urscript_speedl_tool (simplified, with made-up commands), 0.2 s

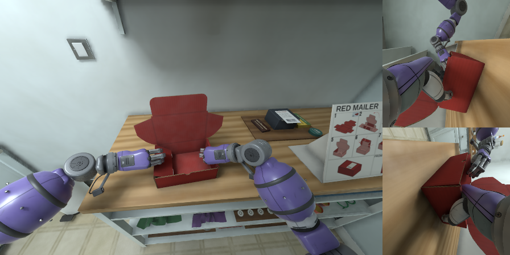R 82 459 351, -6 74 67, -99 4 -13, 5, tips 13 38 123, 22 57 125, 4 59 124, -13 57 122. L -135 415 304, 41 63 65, -90 40 19, 28, tips 14 -26 124, 21 -68 125, 4 -70 125, -12 -66 122. Base. Head -4 40. Camera 489, 0 64 77, 100 0 0

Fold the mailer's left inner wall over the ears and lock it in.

right: speedl(in_tool([0.000, 0.000, 0.000, 0.00, 0.00, 0.00]), a=5)
right: rq_move(254)
right: set_thumb([0.000, 0.000, 0.000])
right: set_index([0.000, 0.000, 0.000])
right: set_middle([0.000, 0.000, 0.000])
right: set_ring([0.000, 0.000, 0.000])
left: speedl(in_tool([0.009, 0.005, 0.018, -0.34, -0.02, 0.01]), a=5)
left: rq_move(226)
left: set_thumb([0.003, -0.017, 0.002])
left: set_index([0.000, 0.011, -0.002])
left: set_middle([0.000, 0.005, 0.000])
left: set_ring([0.000, 0.005, 0.000])
set_base([0.000, 0.000, 0.00])
set_head([0.00, 0.00])
